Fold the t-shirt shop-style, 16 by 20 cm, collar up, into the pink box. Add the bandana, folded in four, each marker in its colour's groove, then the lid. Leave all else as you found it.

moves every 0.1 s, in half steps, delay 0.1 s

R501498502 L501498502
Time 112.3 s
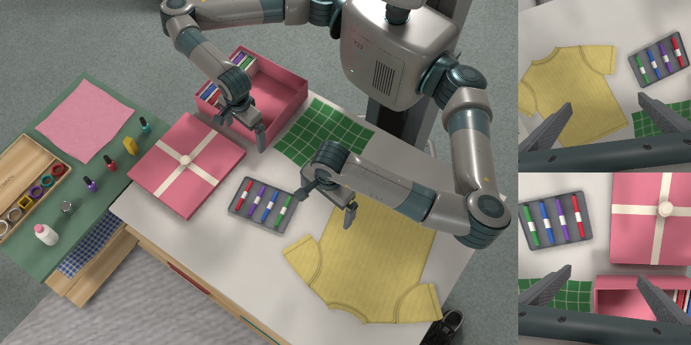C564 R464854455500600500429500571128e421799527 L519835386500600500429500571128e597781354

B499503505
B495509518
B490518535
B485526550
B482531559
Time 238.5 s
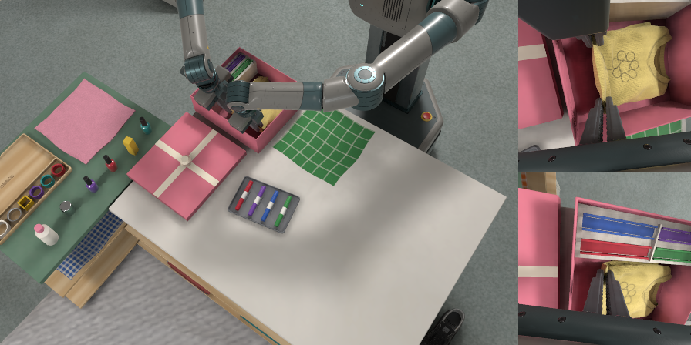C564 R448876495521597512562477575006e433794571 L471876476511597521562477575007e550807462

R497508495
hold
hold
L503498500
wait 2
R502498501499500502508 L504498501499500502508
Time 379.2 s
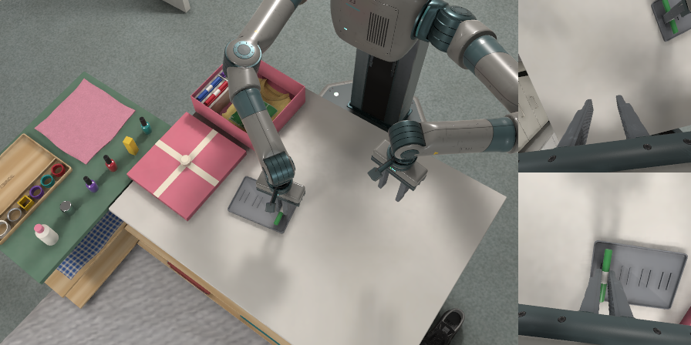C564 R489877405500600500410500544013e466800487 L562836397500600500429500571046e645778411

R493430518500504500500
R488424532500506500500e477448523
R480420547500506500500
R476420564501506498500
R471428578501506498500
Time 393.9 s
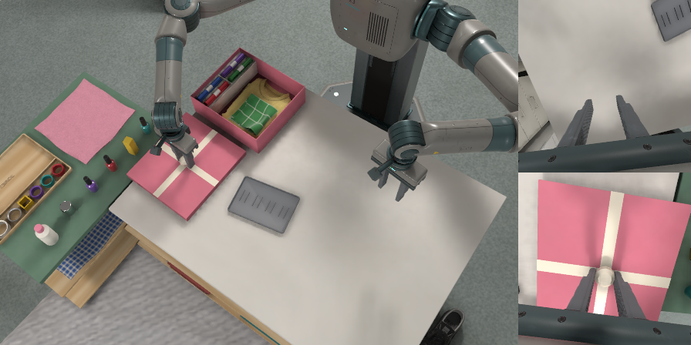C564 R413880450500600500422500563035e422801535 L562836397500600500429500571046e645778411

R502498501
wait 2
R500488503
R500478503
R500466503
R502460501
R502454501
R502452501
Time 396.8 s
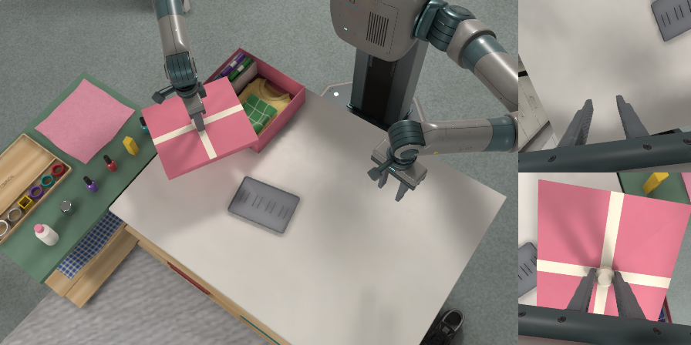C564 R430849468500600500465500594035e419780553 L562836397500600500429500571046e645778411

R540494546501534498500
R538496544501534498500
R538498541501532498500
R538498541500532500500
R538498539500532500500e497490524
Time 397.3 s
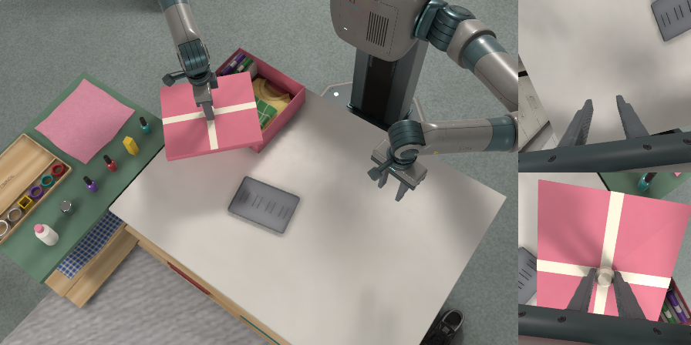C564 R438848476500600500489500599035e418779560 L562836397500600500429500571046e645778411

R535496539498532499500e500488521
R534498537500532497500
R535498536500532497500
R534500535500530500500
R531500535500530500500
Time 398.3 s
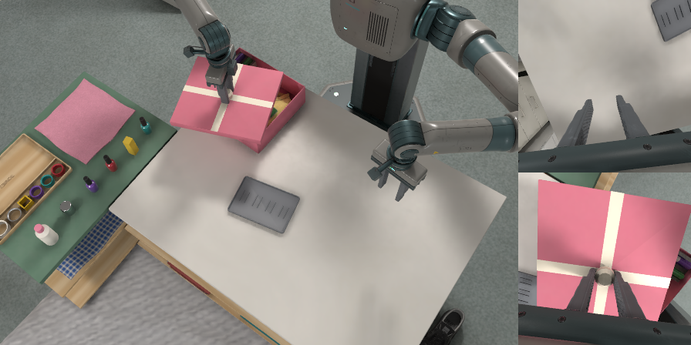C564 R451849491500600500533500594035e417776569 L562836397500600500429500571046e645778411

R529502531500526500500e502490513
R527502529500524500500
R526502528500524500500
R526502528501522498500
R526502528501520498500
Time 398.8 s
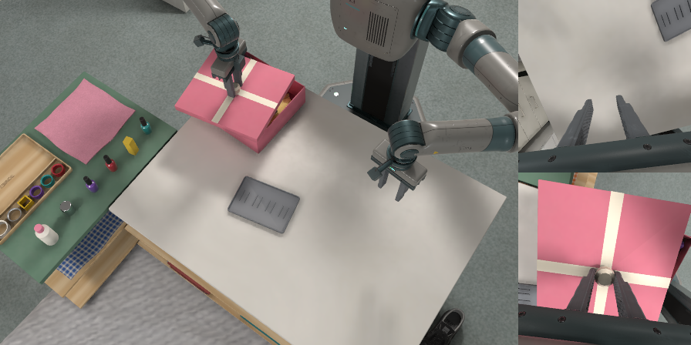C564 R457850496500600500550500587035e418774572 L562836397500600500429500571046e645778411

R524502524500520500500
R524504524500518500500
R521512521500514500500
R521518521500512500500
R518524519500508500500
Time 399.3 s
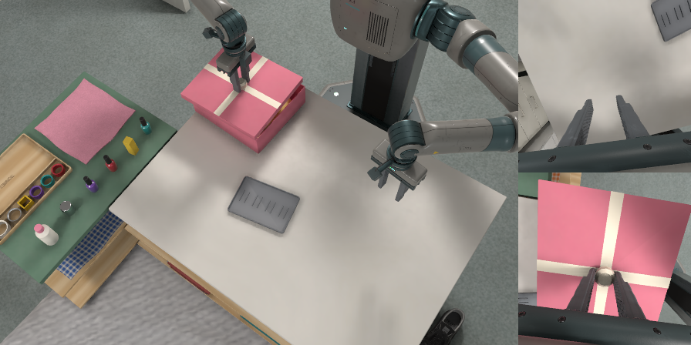C564 R462851501500600500560500580035e417774573 L562836397500600500429500571046e645778411

R517524517500508500500
R512518513
hold
hold
hold
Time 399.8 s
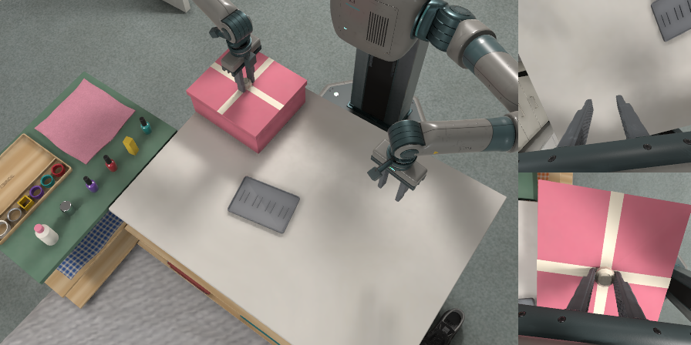C564 R464855504500600500564500577035e417776573 L562836397500600500429500571046e645778411

hold
R500500500
R500504500
R500506500
R502508501
R502508501
R502508501e498498499
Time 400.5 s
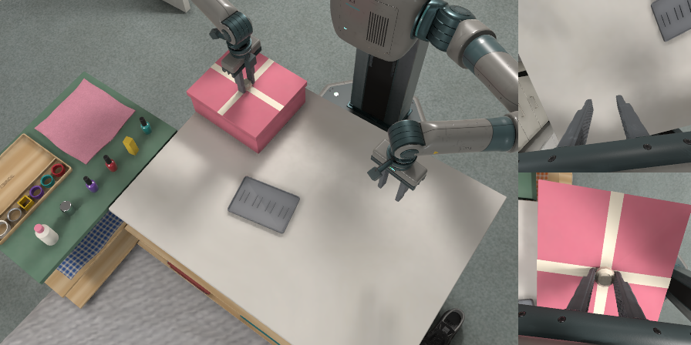C564 R464857503500600500564500577035e417776572 L562836397500600500429500571046e645778411

R502508501
R502506501
R502506501
R500506503
R500506503
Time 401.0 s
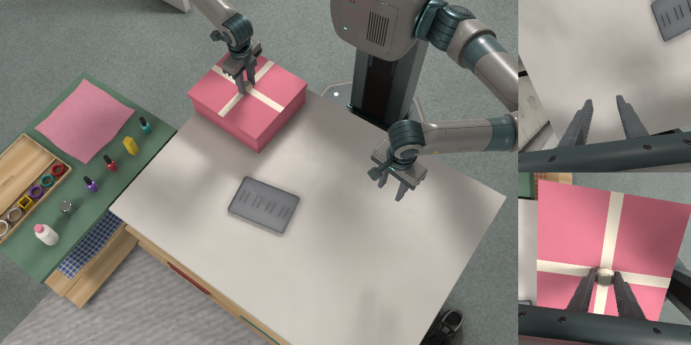C564 R464859503500600500564500577035e417776572 L562836397500600500429500571046e645778411

R500506503
hold
hold
hold
hold
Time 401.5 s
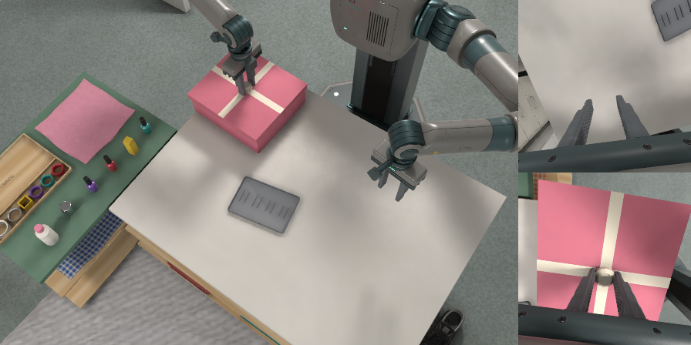C564 R464860503500600500564500577035e417777572 L562836397500600500429500571046e645778411

R502500501
R502502501
R502504501
R500506503
R500506503
R500504503
R502504501
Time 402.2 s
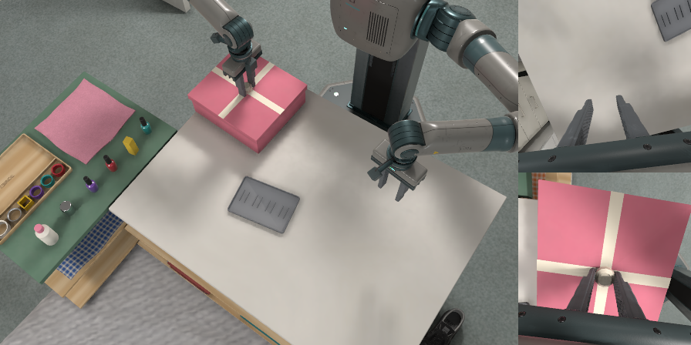C564 R464861503500600500564500577035e416778572 L562836397500600500429500571046e645778411

R502504501
R502504501
hold
hold
hold
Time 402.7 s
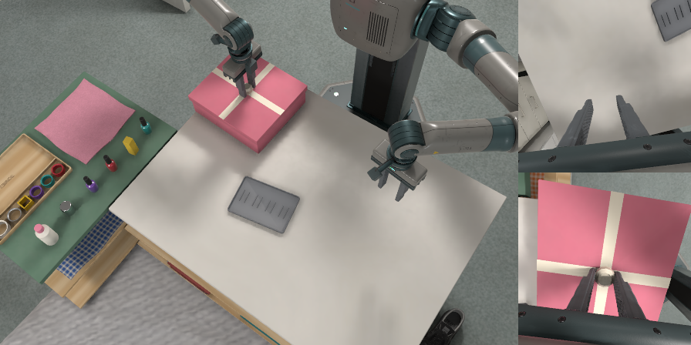C564 R464862503500600500564500577035e416778571 L562836397500600500429500571046e645778411

R500502503
R502504501
R502506501
R502508501
R500510500
R499512502
R499514502
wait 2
R500510503
R500506503
R500504503
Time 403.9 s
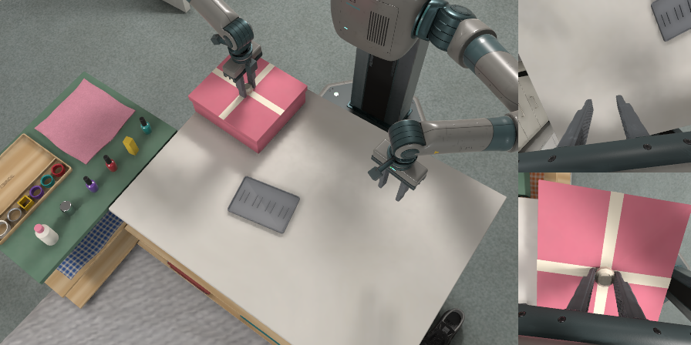C564 R464862503500600500564500577035e416779571 L562836397500600500429500571046e645778411

R502500501
R502496501
R502494501
R502492501
R500490503
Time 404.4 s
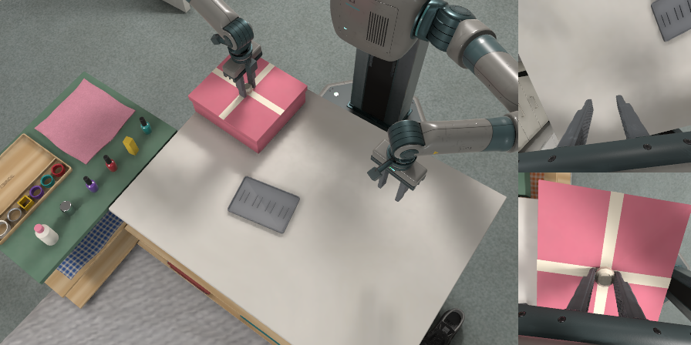C564 R464862503500600500564500577035e416779571 L562836397500600500429500571046e645778411

hold
hold
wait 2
R502492501
R502486501
R502482501
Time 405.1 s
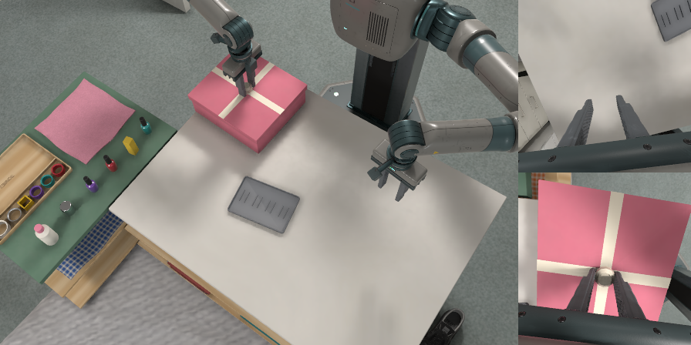C564 R464861504500600500564500577035e416778572 L562836397500600500429500571046e645778411

R502480501
R502482501
R500486500
R500494503
R500500503
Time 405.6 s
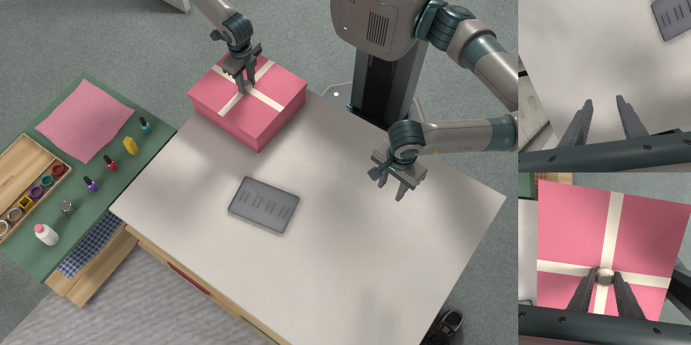C564 R464858503500600500564500577035e417777572 L562836397500600500429500571046e645778411

R500506503
R502510501
R502514501e498502496
R502514501
R502512501
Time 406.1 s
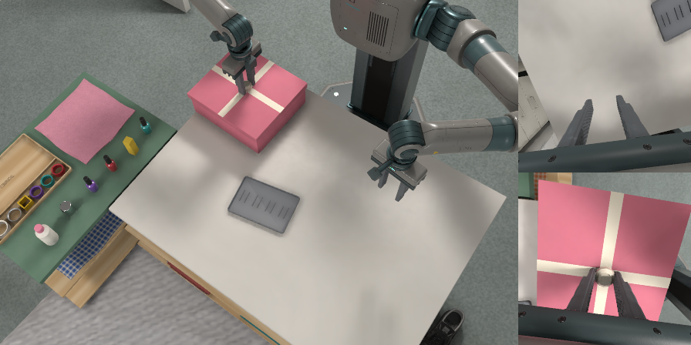C564 R464860503500600500564500577035e416777572 L562836397500600500429500571046e645778411

R500510503
R500510503
R500510503
hold
hold
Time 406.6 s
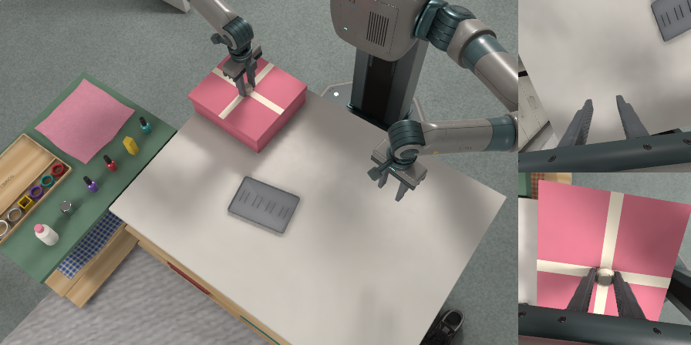C564 R464862504500600500564500577035e416778571 L562836397500600500429500571046e645778411

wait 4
R502504501
R502508501
R502512501
R502516501
R502520501
R502522501
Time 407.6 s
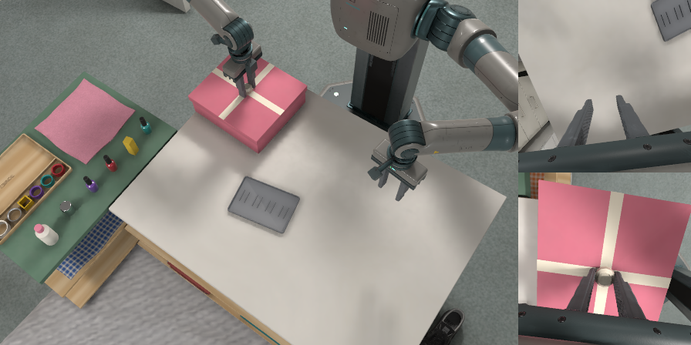C564 R464862503500600500564500577035e416779571 L562835397500600500429500571046e645778411

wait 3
R502516501
R502510501
R502506501
R502502501
R502498501
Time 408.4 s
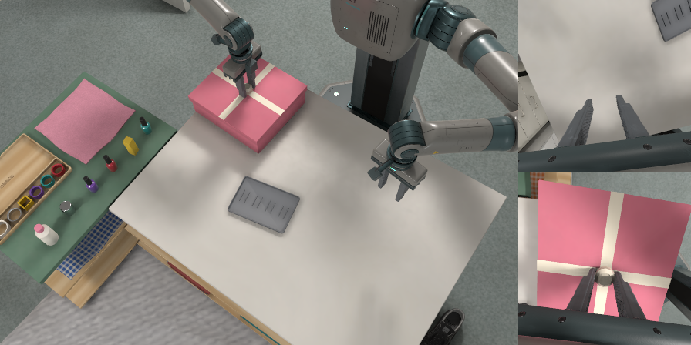C564 R464862503500600500564500577035e416779571 L562836397500600500429500571046e645778411

R502496501
R502494501
hold
R500494503
hold
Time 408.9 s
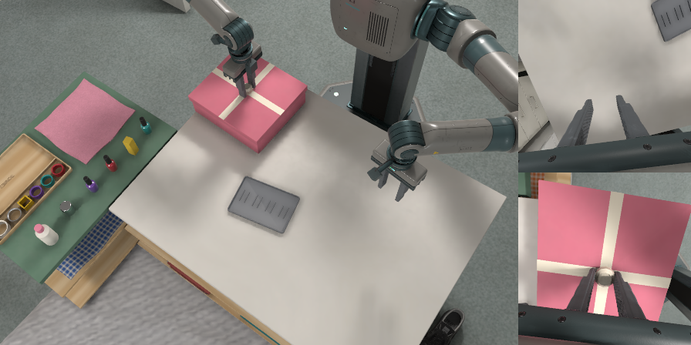C564 R464862503500600500564500577035e416779571 L562836397500600500429500571046e645778411

hold
hold
R502500501
R502504501
R502506501
R502508501
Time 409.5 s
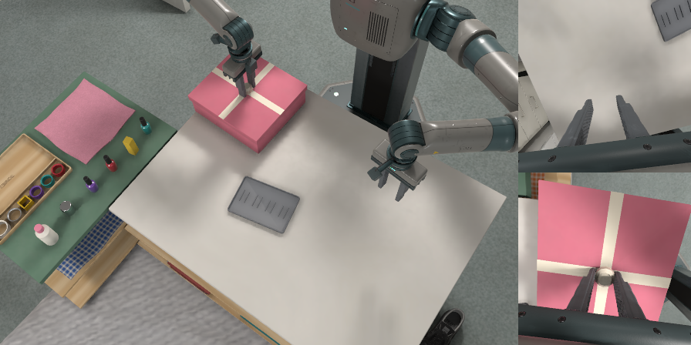C564 R464862503500600500564500577035e416779571 L562835397500600500429500571046e645778411

R502504501
R500502503
hold
R500500503
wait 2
R502502501500500500510
R502500501
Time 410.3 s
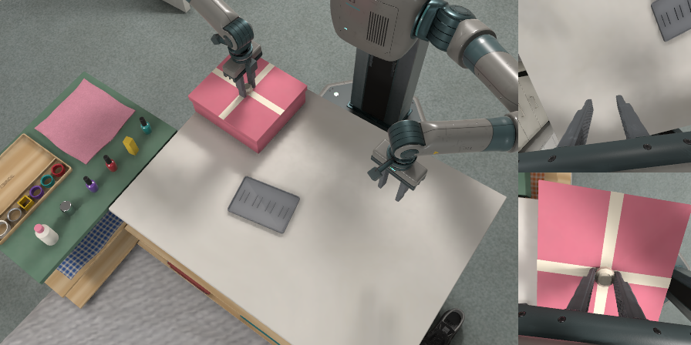C564 R464862503500600500564500577035e416779571 L562836397500600500429500571046e645778411

hold
hold
R500498503500500500513
hold
hold
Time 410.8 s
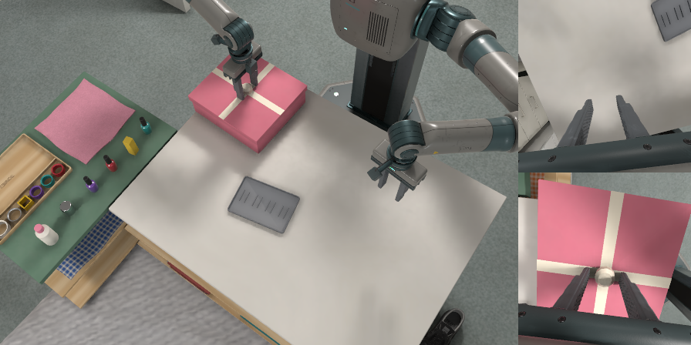C564 R464862504500600500564500577058e416779571 L562836397500600500429500571046e645778411

R502498501
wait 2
R502484501498500499503
R500472503498500499507e505484507
R499456502
R500448503500500500503
R500440503
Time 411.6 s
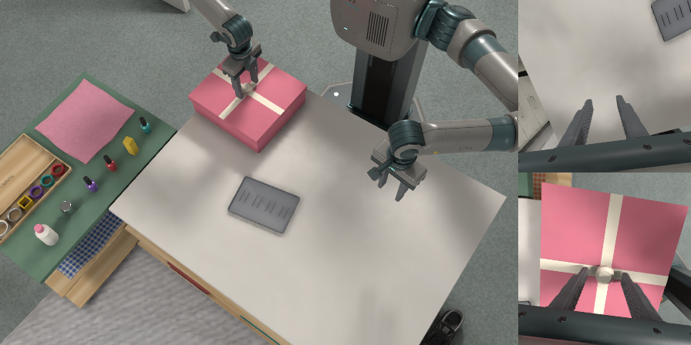C564 R464858503500600500564500577068e417776573 L562835397500600500429500571046e645778411

R499436502500500500503
R490434505
R483432507
R473434513e509478529
R463434515500500500503
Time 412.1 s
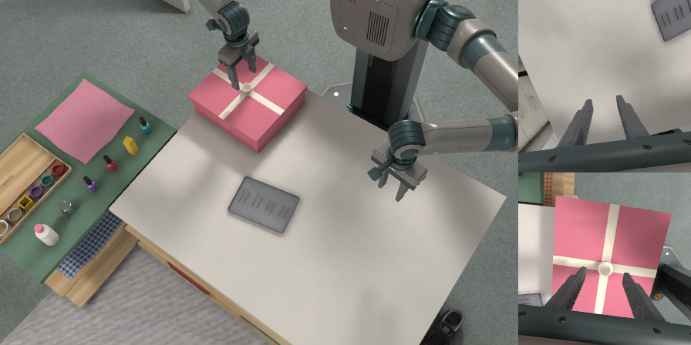C564 R462845504500600500564500577071e418771578 L562836397500600500429500571046e645778411

R454438519
R449442519
R448450521
R448456521
R452464519
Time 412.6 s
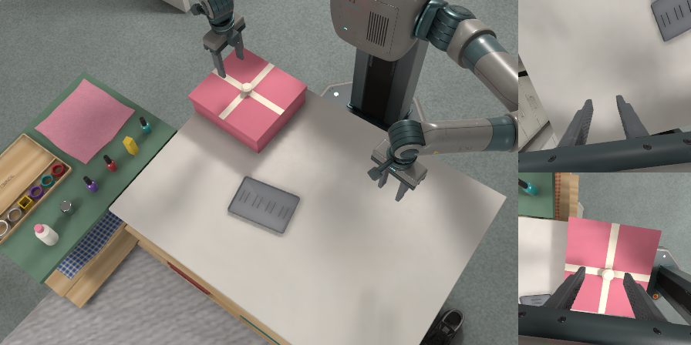C564 R452833507501600500564500577074e419770587 L562835397500600500429500571046e645778411

R459470517
R474480512
hold
hold
hold
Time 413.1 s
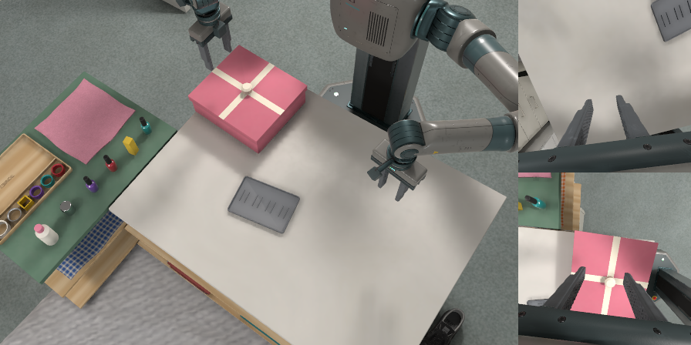C564 R446828510501600500564500577074e419771590 L562835397500600500429500571046e645778411

hold
hold
hold
hold
hold
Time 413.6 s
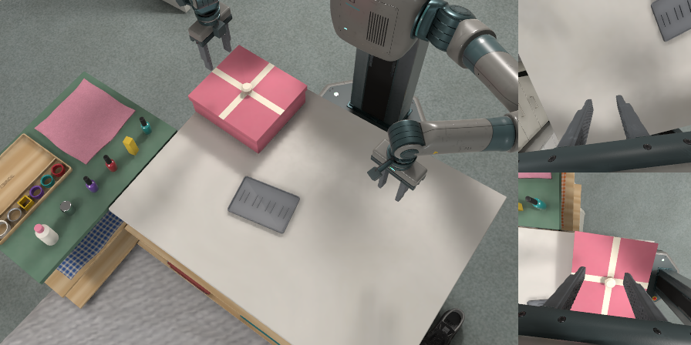C564 R446828510500600500564500577074e419771590 L562836397500600500429500571046e645778411

hold
hold
hold
hold
hold
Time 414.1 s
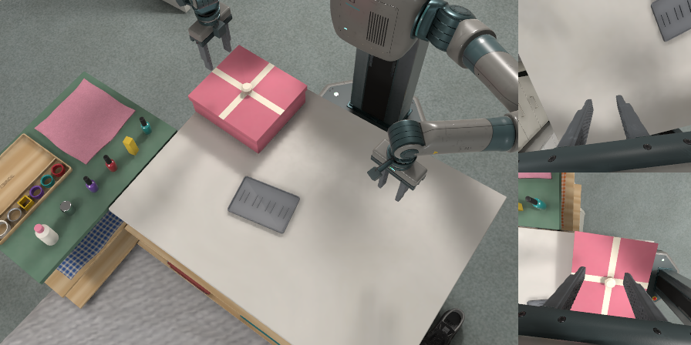C564 R446828510500600500564500577074e419771590 L562836397500600500429500571046e645778411

done
